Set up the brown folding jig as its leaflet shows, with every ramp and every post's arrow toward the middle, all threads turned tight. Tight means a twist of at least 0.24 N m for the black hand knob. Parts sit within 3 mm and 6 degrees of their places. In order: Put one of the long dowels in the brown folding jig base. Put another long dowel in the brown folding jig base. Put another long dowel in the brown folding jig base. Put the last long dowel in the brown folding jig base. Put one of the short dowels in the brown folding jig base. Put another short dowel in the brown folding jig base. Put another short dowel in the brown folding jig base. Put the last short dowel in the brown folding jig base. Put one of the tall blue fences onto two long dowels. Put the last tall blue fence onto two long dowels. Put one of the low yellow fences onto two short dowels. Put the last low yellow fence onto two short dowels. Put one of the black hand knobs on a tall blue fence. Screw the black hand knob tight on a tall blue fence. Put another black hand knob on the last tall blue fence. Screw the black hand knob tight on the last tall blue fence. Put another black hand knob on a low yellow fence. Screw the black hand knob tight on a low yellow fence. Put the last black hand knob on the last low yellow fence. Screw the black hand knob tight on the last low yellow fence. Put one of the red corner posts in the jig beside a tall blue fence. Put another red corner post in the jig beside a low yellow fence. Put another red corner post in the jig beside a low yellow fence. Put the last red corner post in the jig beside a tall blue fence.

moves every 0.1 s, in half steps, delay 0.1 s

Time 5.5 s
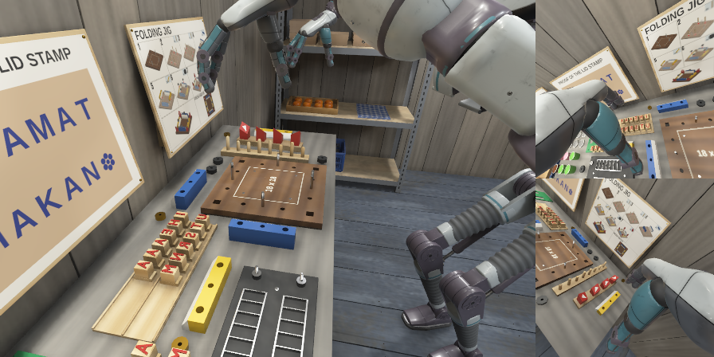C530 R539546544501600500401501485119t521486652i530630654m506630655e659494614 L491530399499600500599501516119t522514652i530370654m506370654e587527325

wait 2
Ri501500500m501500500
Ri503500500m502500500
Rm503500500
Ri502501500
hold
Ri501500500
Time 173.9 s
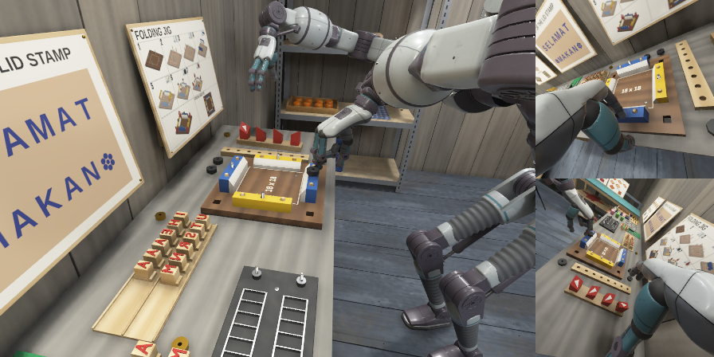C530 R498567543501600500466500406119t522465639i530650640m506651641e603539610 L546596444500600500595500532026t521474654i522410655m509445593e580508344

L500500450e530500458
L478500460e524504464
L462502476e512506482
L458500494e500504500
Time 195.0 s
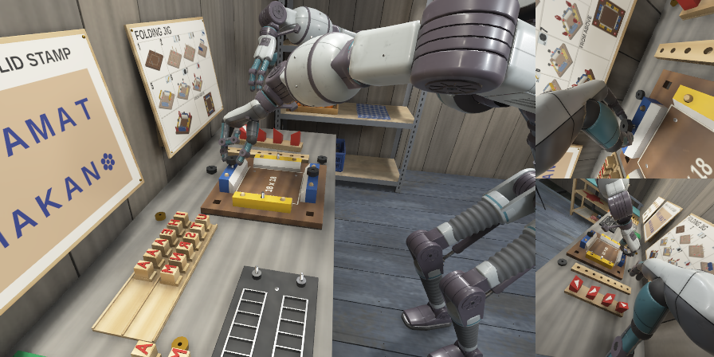C530 R499567543501600500466500406119t522465639i530650640m506651641e603540610 L476595449477587455590500456014t521466653i523418655m509444579e568512367

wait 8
Lt501496499i501505499
Lt500501500i500501500
Li500499500
hold
Lt500501500i500499500
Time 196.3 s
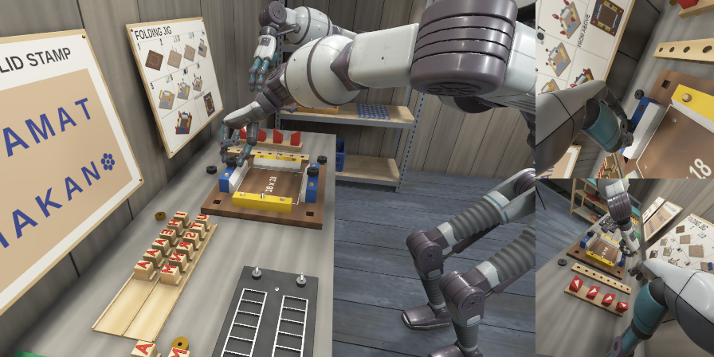C530 R499567543501600500466500406119t522465639i530650640m506651641e603540610 L476596449477586455590501456017t521468653i523416655m509444579e568513367

hold
Lt500505500i499495500m500500501
Lt500507500i499492499m500501506
Lt500505500i499494499m500500507
Li500498500m500500507
Lm500500507
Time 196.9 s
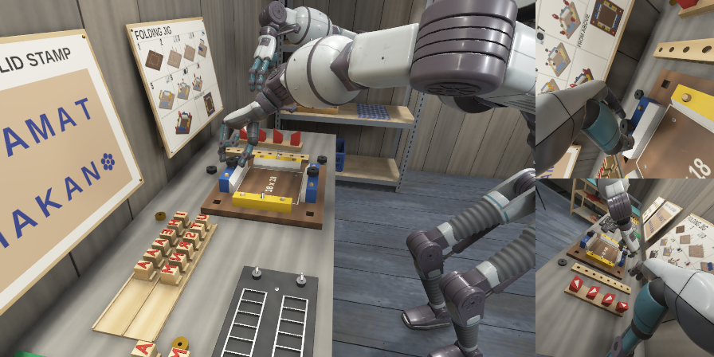C530 R499567543501600500466500406119t522465639i530650640m506651641e603540610 L476596449477586455590500456026t521474653i522409654m509445584e568513367

Lt501500500m500501506
L500498500508500496500
L498498496520500490500m500500502
L498496490528500486500
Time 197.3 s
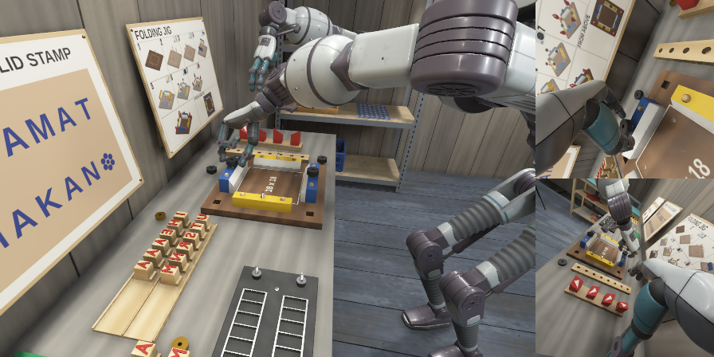C530 R499567543501600500466500406119t522465639i530650640m506651641e603540610 L476596449478588457590500456026t521474653i522409655m509446592e568513366

L498498490532500484500
L496496492532500484500
L496498492532500484500e512530456
L496498492532500484500e512528460
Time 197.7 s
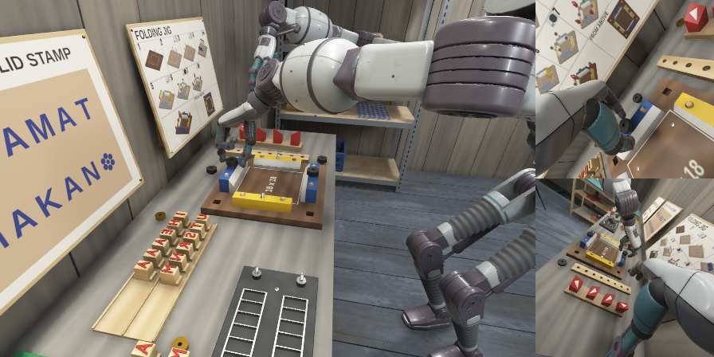C530 R499567543501600500466500406119t522465639i530650640m506651641e603540610 L476595448489597477590500456026t521474653i522409655m509446592e570519356

L496500492532500484500
L510500496526500488500
L532502504
L542498508
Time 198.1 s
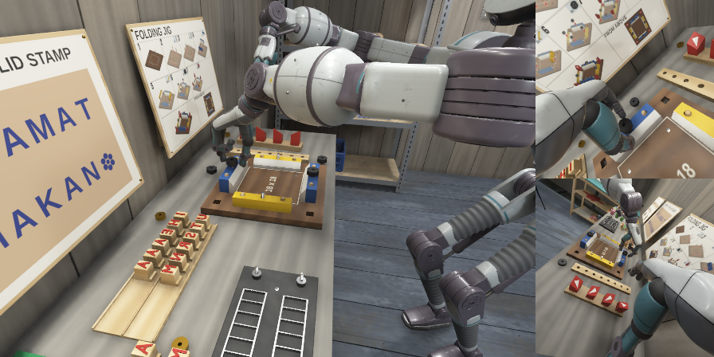C530 R499567543501600500466500406119t522465639i530650640m506651641e603540610 L477595448500600499590500456026t521474653i522409655m509446592e572526348

L544498508e512488482
L544498496i501507499e516486476
L542498482i500508499e520492468
L532502466i500507499e522496464
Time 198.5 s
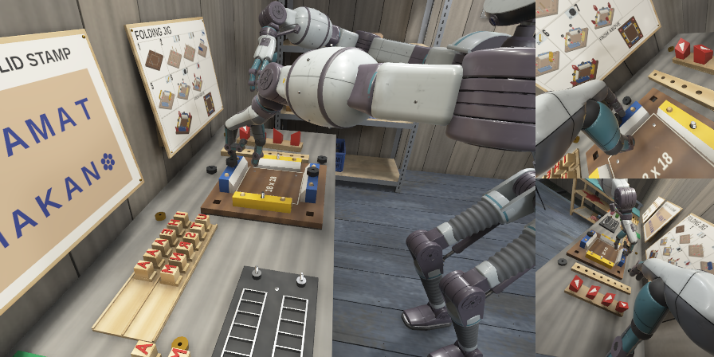C530 R499567544501600500466500406119t522465639i530650640m506651641e603540611 L486595449500600500589500455028t522474653i522406655m509446593e575524344

L514500454e524496462
L494502454i500499500
L474502460
L460502478i500498500
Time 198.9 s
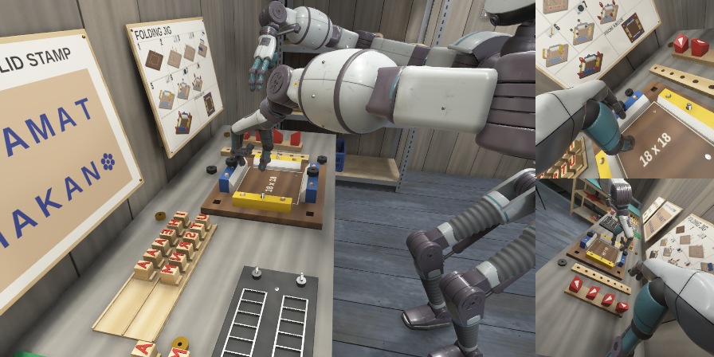C530 R499567543501600500466500406119t522465639i530650640m506651641e603540610 L489595440500600500590500456025t522474653i522412654m509446593e580524336

L456500500
L460500518e478502534
L468502530i499496501e480500534
L480502538i499495501e482500532
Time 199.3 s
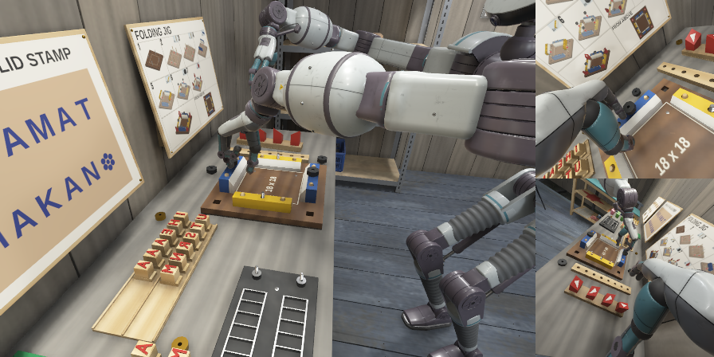C530 R499567543501600500466500406119t522465639i530650640m506651641e603540610 L481595438500600500590500456024t522474653i522413654m509446593e577526339

L496500546i499495501e482498532
L510500544e488494524
L524500536i501503500
L532498522i501505499
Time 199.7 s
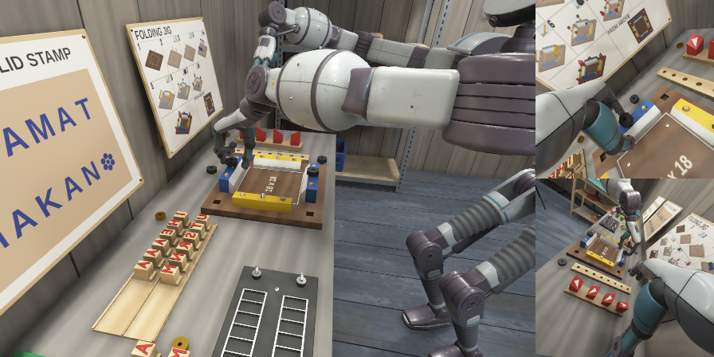C530 R498567543501600500466500406119t522465639i530650640m506651641e603540610 L478596446500600500590500456029t522474653i521404655m509446593e574525346

L538500510i501507499
L540500496i501508499
L544500482i501509499
L534500468i500508499e524492462
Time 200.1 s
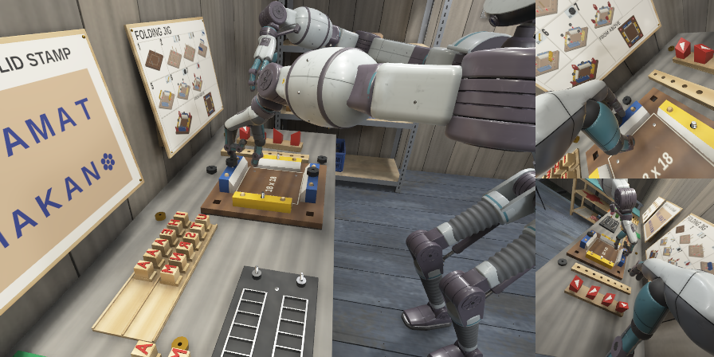C530 R499567543501600500466500406119t522465639i530650640m506651641e603540610 L485595449500600500589500455028t522474653i522406655m509446593e575524344

L516500454e524494462
L494500454i499498500e518500472
L474502460e506508488
L460500478e496506504
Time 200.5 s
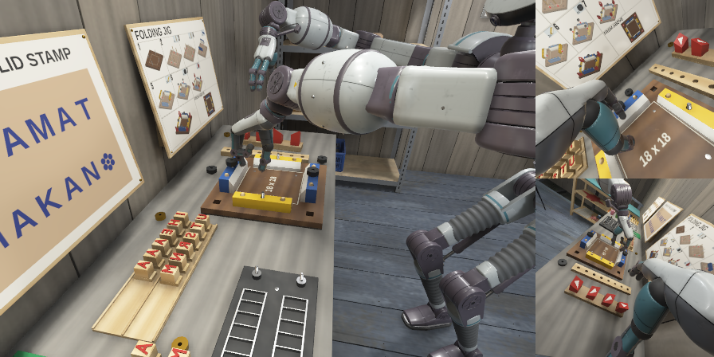C530 R499567543501600500466500406119t522465639i530650640m506651641e603540610 L489595440500600500590500456025t522474653i522413654m509446593e580524336

L458502500
L462502518
L468500530i500496501
L480502538i499495501
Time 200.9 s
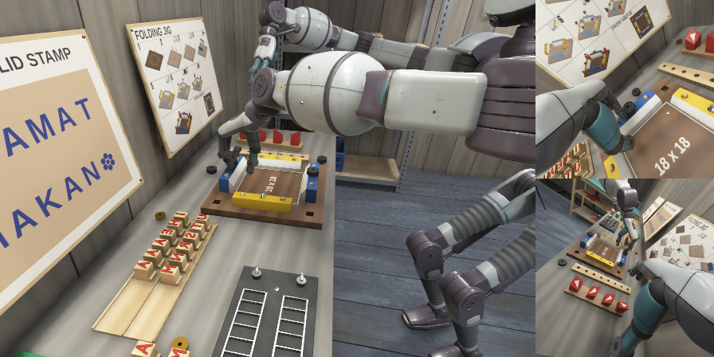C530 R499567543501600500466500406119t522465639i530650640m506651641e603540610 L480595438500600500590500456024t522474653i522414654m509446593e577525340

L496500546i499495501
L512500544e490490522
L524498536
L532498522i501505499
